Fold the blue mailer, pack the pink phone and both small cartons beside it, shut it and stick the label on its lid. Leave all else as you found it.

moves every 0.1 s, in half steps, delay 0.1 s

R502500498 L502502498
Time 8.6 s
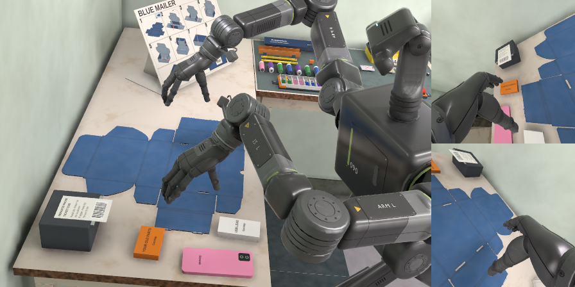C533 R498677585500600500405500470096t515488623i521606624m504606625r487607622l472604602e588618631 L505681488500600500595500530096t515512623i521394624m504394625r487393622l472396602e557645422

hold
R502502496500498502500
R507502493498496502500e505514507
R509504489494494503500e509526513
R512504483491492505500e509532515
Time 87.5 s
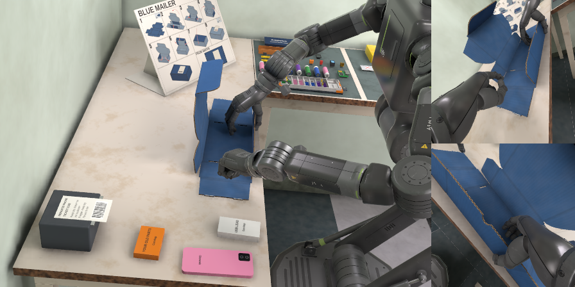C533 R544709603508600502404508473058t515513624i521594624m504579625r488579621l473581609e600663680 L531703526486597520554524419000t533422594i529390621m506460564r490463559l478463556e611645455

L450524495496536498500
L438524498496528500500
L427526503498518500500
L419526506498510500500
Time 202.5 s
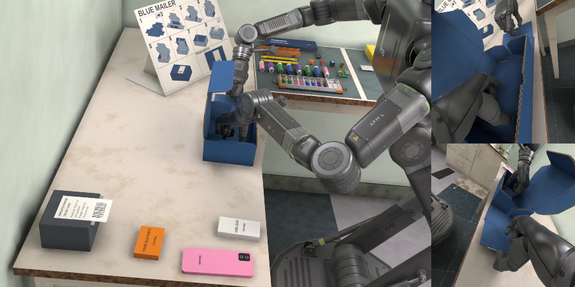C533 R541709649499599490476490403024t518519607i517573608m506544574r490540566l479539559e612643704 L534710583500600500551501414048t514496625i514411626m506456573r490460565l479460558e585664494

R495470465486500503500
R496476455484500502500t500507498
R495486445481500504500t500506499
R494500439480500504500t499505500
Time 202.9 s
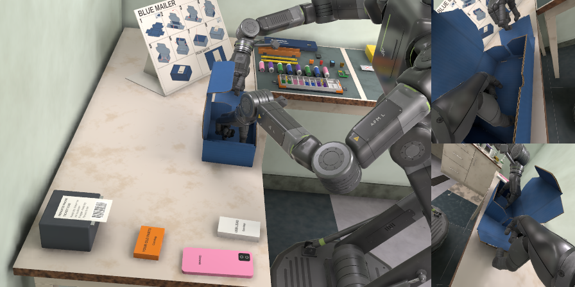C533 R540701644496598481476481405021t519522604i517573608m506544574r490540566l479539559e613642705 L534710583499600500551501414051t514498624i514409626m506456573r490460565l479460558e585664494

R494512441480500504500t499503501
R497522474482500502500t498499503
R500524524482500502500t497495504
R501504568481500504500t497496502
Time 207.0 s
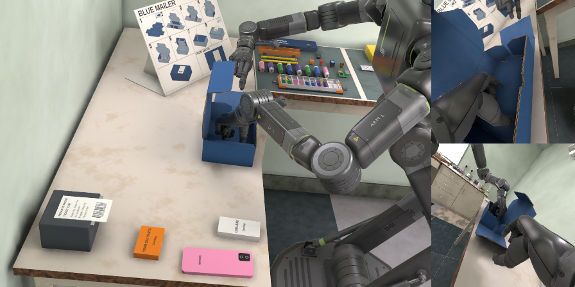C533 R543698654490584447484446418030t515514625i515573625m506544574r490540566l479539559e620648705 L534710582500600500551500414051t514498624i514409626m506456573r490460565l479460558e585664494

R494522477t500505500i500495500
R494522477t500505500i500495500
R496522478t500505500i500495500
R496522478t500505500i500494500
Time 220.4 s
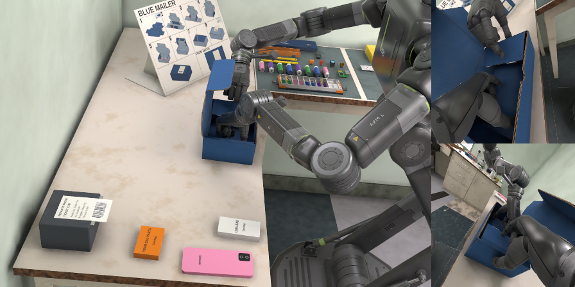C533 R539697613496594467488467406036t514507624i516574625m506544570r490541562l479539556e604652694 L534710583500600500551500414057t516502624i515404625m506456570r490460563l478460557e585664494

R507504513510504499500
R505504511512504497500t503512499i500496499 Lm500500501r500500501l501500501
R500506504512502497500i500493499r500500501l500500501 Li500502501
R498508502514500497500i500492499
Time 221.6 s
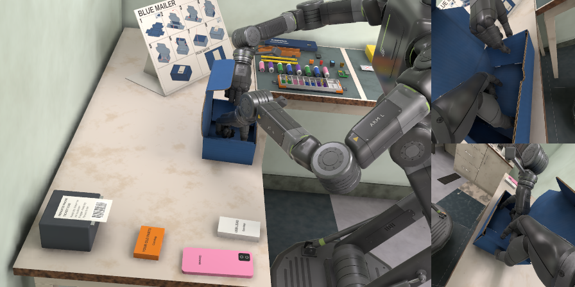C533 R540699617499600495486495401014t515524624i516564624m506544569r490541561l478540555e599645694 L534710583500600500551500414057t516502624i515403625m506456573r490460565l479460558e585664494

R499508506510500499500t501511498i500491498
R499510508508500499500t501510498i501490497r499500499l500501499
R499510508506500499500t501510498i502488497m500501499r499500498l500500499
R498510504502500500500t501510498i502486496m500501499l500500498
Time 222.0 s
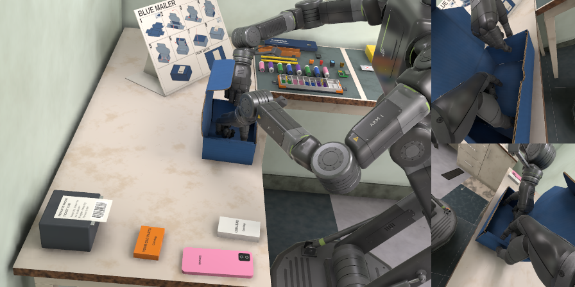C533 R540700619500600502486502401005t515532622i516561624m506544567r490542560l479541554e597644693 L534710583500600500551500414057t516502624i515403625m506456573r490460565l479460558e585664494

R498506500496500500500t501509498i502485495m500501498
R500506502t501511497i502484494r500501499
R500508502498500500500t501514496i503483494r500501499l500501499
Rt501515495i503482493m500500499r500501498
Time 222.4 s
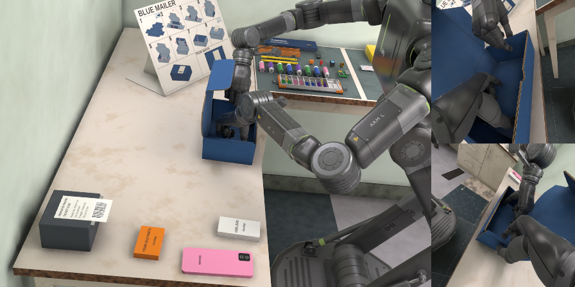C533 R540700619501600501486501401003t515534623i516559624m507545565r490542558l478541553e598644693 L534710583500600500551500414057t516502624i515403625m506456573r490460565l479460558e585664494

Rt502516495i504481493l500501499
R498508502m500500498
hold
Rt501519493i501477489m500500499
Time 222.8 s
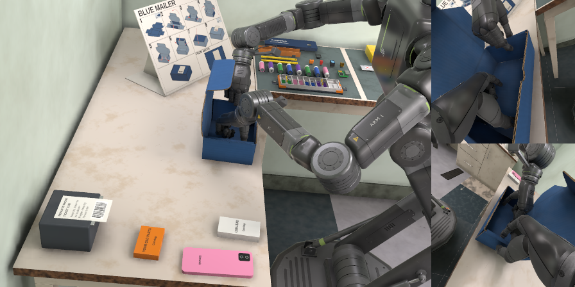C533 R540700619500600500485500401002t517534623i520559625m507545563r490543556l478542551e598644693 L534710583500600500551500414057t516502624i515403625m506456573r490460565l479460558e585664494

R502508500t500520492i500476488
Rt501523491i502474487m500500501
Rt503524491
R498506500502500498500t503525490i505473487
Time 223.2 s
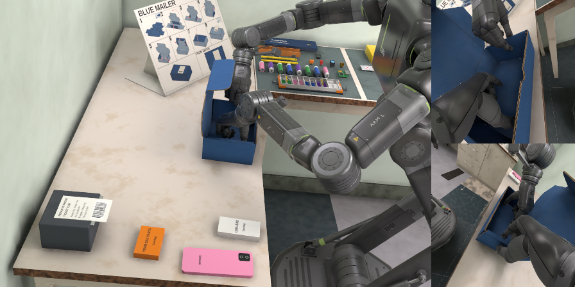C533 R540700619500600500486500401002t515534623i516558624m507545563r490543556l478542551e598644693 L534710583500600500551500414057t516502624i515403625m506456573r490460565l479460558e585664494

hold
R498506500t504527489i506471486
Rt504528488i506471485
R498504500502500500500
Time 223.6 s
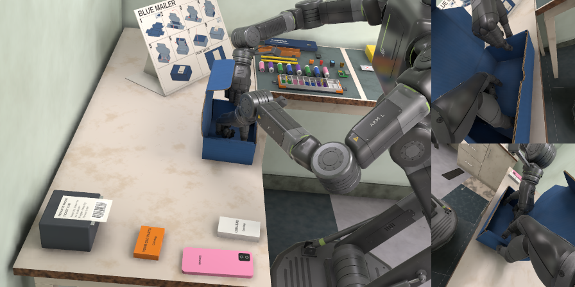C533 R540700619501600501486501401001t515535623i516557624m507545563r490543556l478542551e597644693 L534710583500600500551500414057t516502624i515403625m506456573r490460565l479460558e585664494

Rt504529487i506471484m500500499
hold
Rt504529487i506472485
hold
R498504498t503527488i505475487
R498510498t503524490i504478489
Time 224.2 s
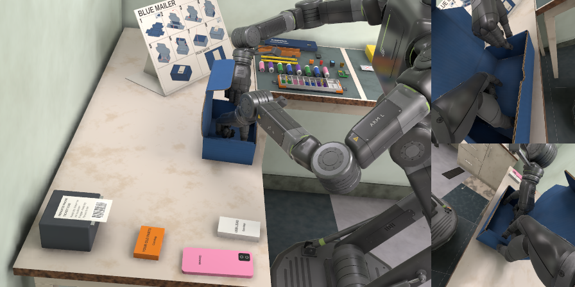C533 R540700619501600502485502401000t516536623i516554624m507545563r490543556l478542551e597644693 L534710583500600500551500414057t516502624i515403625m506456573r490460565l479460558e585664494

R498514500t503522491i504480490
R498518500t502520492i503482491
R498522500498500500500t502519493i503483492
R500528500t501518494i502484493
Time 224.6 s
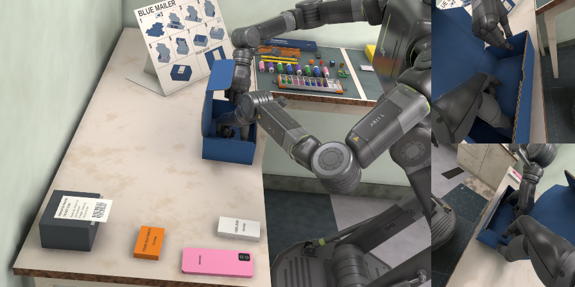C533 R540701619500600502485502401000t516536623i518554624m507545562r490543556l478542551e597644693 L534710583500600500551500414057t515502624i515403625m506456573r490460565l479460558e585664494

R500532500t500517494e500504498
R502532500500498498500t501517494i501485494
R500532502i503485494
R500536502
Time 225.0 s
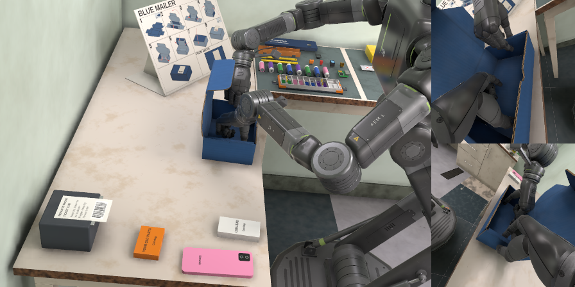C533 R540702619500600500486500401000t515535623i518554624m507545562r490543556l478542551e597644693 L535710583500600500551500414057t515501624i515403625m506456573r490460565l479460558e585664494

R500534502
R502534502
hold
hold
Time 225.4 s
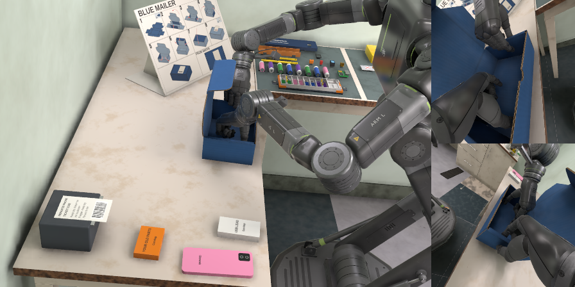C533 R540703619499600500486500401000t516534624i519553624m507545561r490543556l478542551e598645693 L535710583500600500551500414057t515501624i515403625m506456573r490460565l479460558e585664494

R502526504 L503532490
R500520504 L503528490
R498512500 L499522488
R494508495500498498500 L498518484
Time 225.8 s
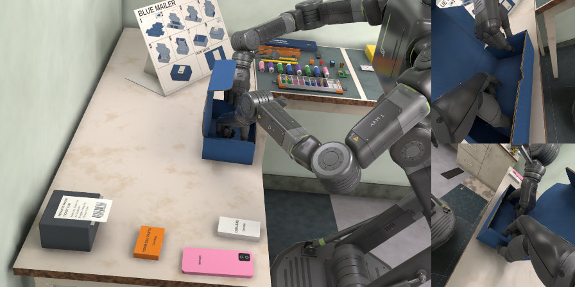C533 R540703619500600500486500401000t516534624i519553624m507545561r490543556l478542551e598645693 L535710582501600500551500414056t515500624i515402625m506456573r490460565l479460558e585664494

R487506489 L492518479498496500500
R480506482500496500500 L486516475
R474508477500494500500 L483516470498496500500
R472508475500494500500 L479516468498494500500
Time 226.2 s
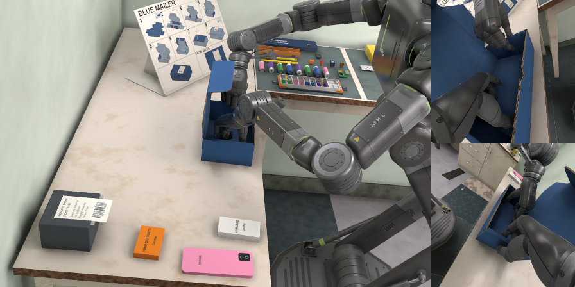C533 R537703617500600501488501401000t516534624i519553624m507545562r490543556l478542551e595645691 L533710579501600500552500415058t516501624i516401625m506456573r490460565l479460558e585664493

R472508475500496500500i500487494 L479516468498494500500
R472508475500496500500 L479516468496494500500
R472508477500494500500 L481516470496494500500
R476508480 L483516472
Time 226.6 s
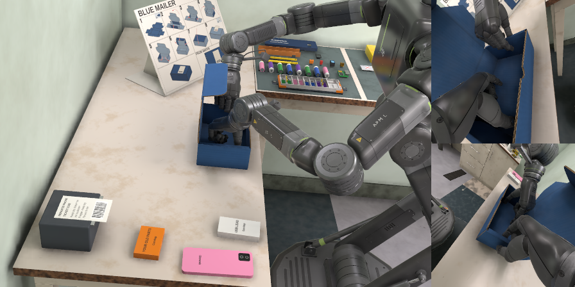C533 R532703612500600500492500400000t515534624i517553624m507545562r490543556l478542551e590646684 L529710574501600500555499417058t517502624i516401625m506456573r490460565l479460558e585663490

R481508484500498500500 L488516479498496498500
R487508489500498500500 L492516483
hold
hold
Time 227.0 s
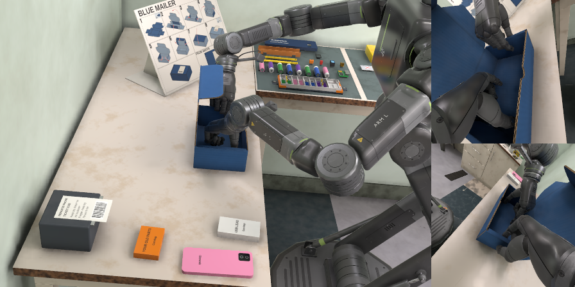C533 R529703609501600500494501400000t515534624i517553624m507545562r490543556l478542551e587646680 L526710572501600500557500418058t517502624i516401625m506456573r490460565l479460558e585662489

hold
R498506500t501510497i501493497
R498502500502498500500t499500500i500499500
R498500500504498500500t500499500i500501500
R498498502504498500500t500499500i500502500
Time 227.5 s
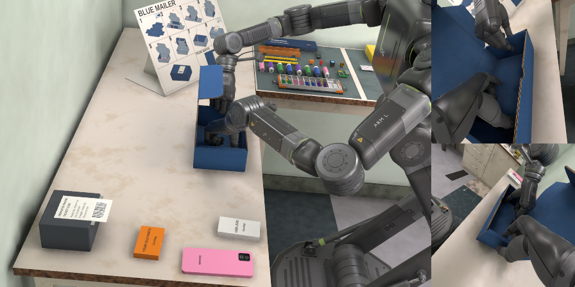C533 R529703609501600501495501400002t514532624i517554624m507545562r490543556l478542551e586646680 L526710572501600500557500418058t517502624i516401625m506456573r490460565l479460558e585662489

R498496502504498500500t501499500i500502500
R498496502t500498500i499502500
Rt500492500i499511500m500499504r500499502l501498502
Rt500487500i499521500r501497504l500499503
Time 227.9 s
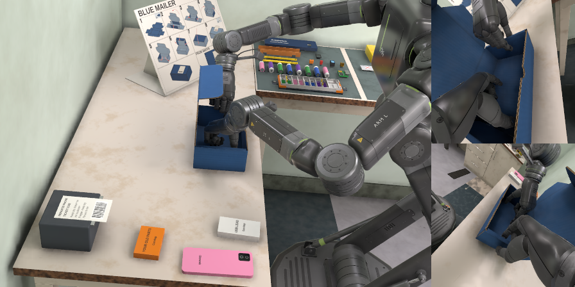C533 R528702609500600504496504400005t515531624i516557624m507545563r490543556l478542551e586645679 L526710572501600500557500418058t517502624i516401625m506456573r490460565l479460558e585662489

R500502500t500483500i499523501m500499508r500498506l501498505
Rt500488500i499514501l500499503
Rm500500506l500500502
Ri500501500m500500502r500500502l500500502
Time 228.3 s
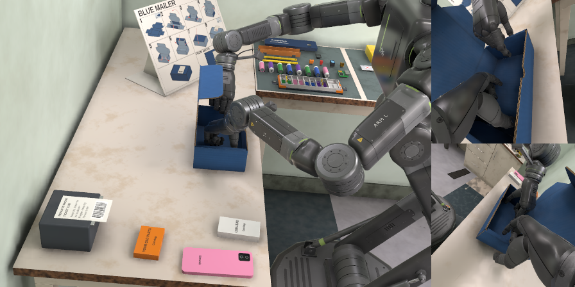C533 R528701609500600504496504400032t515514624i515580625m507543570r490540562l478540556e586645679 L526710572501600500557500418058t517502624i516401625m506456573r490460565l479460558e585662489

Rm499500503r500500502
R502504500m499500503r500500502
Rm499501504r500500502l501500501
Rm500501504l501500501
Rm500501504
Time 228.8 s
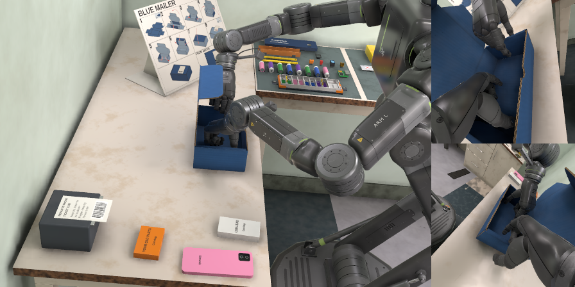C533 R528701610500600503496503400034t515513624i515580625m506543572r490540565l478540558e586645680 L526710572501600500557500418058t517502624i516401625m506456573r490460565l479460558e585662489

Rm500501504l500500501
R504494500502500504500m500501504 L503502492496500504500
R510472501501500514500 L509476493497500512500
R518446500502498524500m500500501 L515442495498500520500
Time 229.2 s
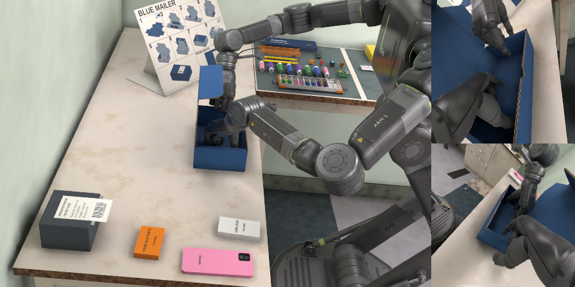C533 R529700610499600504495504400034t515513624i515580625m506544576r490540566l479540559e586644680 L526710571500600499557499418058t516502624i516402625m506456573r490460565l479460558e586662489

R530422499501500532500m500500498e529464555 L520416498500500524500t499501501i499500500m500500501r500500501l500501501
R535422508499506532500e536462560 L524408498501500526500t499501500
R538438524496514524500m500500498 L524410496502498524500i500499500
R534458538493524511500 L526420482502496518500
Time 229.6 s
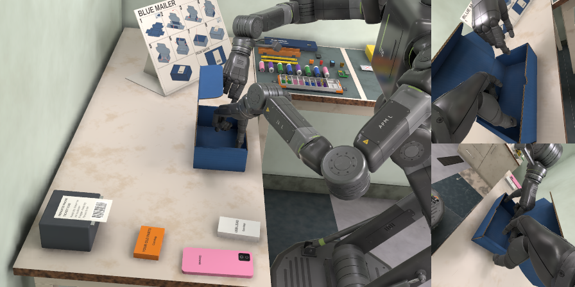C533 R533686610478598504493503400034t515513624i515580625m506544575r490540566l478540559e592638691 L529694570484599499557509418057t515502625i515404626m506456574r490460566l479461559e588659483

R531476549490532501500 L528436459503490512500
R531484555490536497500 L529456433506486505500
R530488557490536495500 L531470415508482497500
R529488555488536495500 L532478405509480493500e562452420
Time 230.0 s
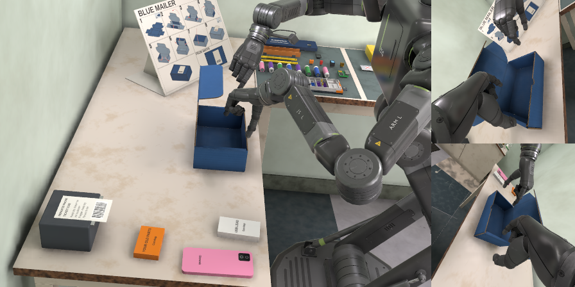C533 R540679620475597503472496404034t515513624i515580625m506544575r490540566l478540559e605635703 L535680562474596500561517422057t515502624i515404626m506456574r490460566l479461559e593655473

R529488557488536495500 L532482401509478491500
R530488557488536497500 L530482402509478491500
R529488557488536497500 L530480404509478491500
R529488557490536495500 L530480402509480491500
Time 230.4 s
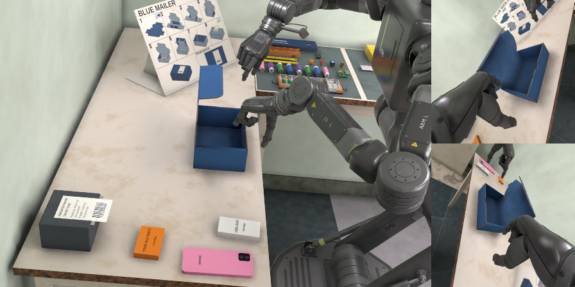C533 R546676632478598501447489416034t515513624i515580625m506544575r490540566l478540559e619631711 L542675541479598503573518434057t515502624i515404626m506456574r490460566l479461559e608643456

R529488555490536495500 L530482404509480491500
R529488555488536495500 L527484412509480493500
R530488559488536495500 L521486428507484495500
R529488557490536495500 L513490453504490496500
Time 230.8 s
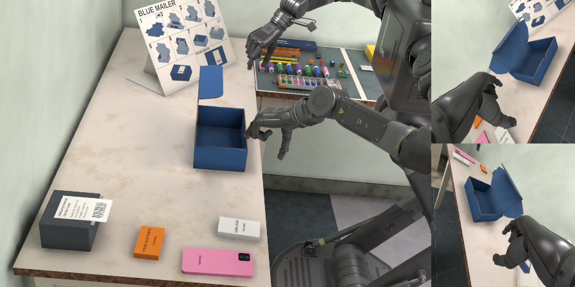C533 R553672644482598498426485434034t515513624i515580625m506544575r490540566l478540559e634624717 L548670521484598507583518448057t515502624i515404626m506456574r490460566l479461559e626620445

R529488557490536495500 L504498478
R525490551490532497500
R520492542492528497500
R513496527494518497500
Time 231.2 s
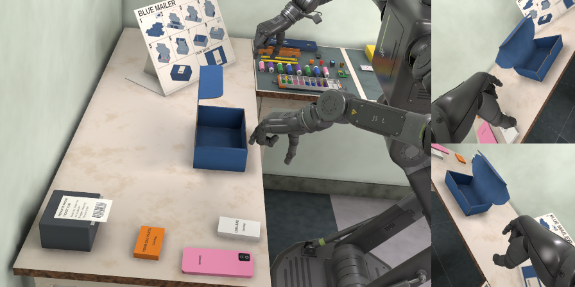C533 R559669656484599495411483457034t515513624i515580625m506544575r490540566l478540559e648615719 L550669515485598509586518452057t515502624i515404626m506456574r490460566l479461559e632611444

L500502500
hold
hold
R500502502
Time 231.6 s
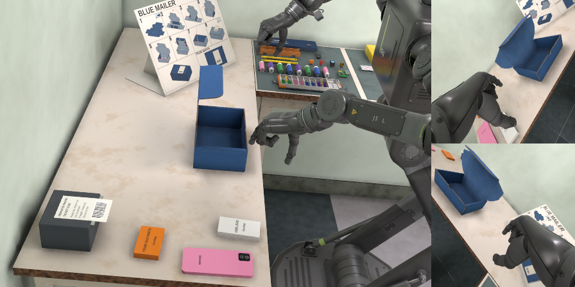C533 R561669660484599494408483465034t515513624i515580625m506544575r490540566l478540559e652612719 L550669515485598509586518452057t515502624i515404626m506456574r490460566l479461559e632611444

R500502502
hold
B504501501
B516503505
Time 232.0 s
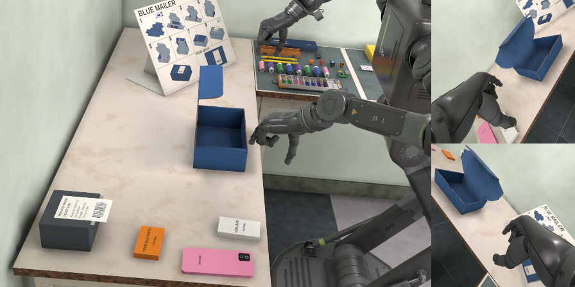C533 R561668660484599494408483464034t515513624i515580625m506544575r490540566l478540559e652611719 L550669515485598509586518452057t515502624i515404626m506456574r490460566l479461559e632611444

B531506511
B541508514
B540508513
B528505509
